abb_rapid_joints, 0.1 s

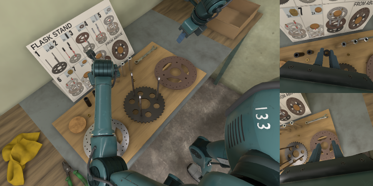R joints -40 133 28 121 -94 48 71, 460 -270 212, 37 -4 -93, -10 -99 0, 36. L joints 54 16 -51 80 -142 77 20, 613 61 120, 46 -21 -86, -42 -91 -1, 18. Torso joints 425. Base. Camera 186 280 724, 38 -37 -85, -74 -67 -3
T_ROB_R: MoveAbsJ [-39.6,133.3,27.9,121.1,-94.0,48.1,70.9], vmax, fine, tool0;
T_ROB_R: g_MoveTo 35.7;
T_ROB_L: MoveAbsJ [53.5,16.2,-50.9,79.7,-141.7,77.3,20.3], vmax, fine, tool0;
T_ROB_L: g_MoveTo 18.4;
Set_torso [425.2];
Set_base [0.0,0.0,0.0];

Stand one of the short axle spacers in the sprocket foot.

T_ROB_R: MoveAbsJ [-39.5,133.2,27.9,121.2,-94.0,48.1,70.9], vmax, fine, tool0;
T_ROB_L: MoveAbsJ [54.9,17.9,-50.2,82.6,-134.6,78.7,11.9], vmax, fine, tool0;
T_ROB_L: g_MoveTo 0.5;
Set_base [-0.1,0.2,0.0];
